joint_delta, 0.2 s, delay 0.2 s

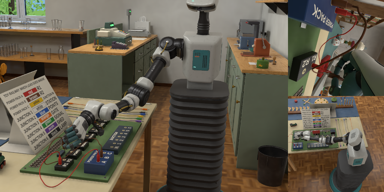R joints 45 21 52 11 -25 -68, 720 -515 864, 51 -73 -44, 82 57 1, 1, tips 18 35 107, 21 55 108, 7 45 62, -10 43 55, -22 42 50. Torso joints 293. Base. Camera 1890 30 1416, -95 -18 -26, -19 98 2

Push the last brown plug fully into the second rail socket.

R488509452547558459499t501507496i500492495m500500501r500500500l500500500 B500500500
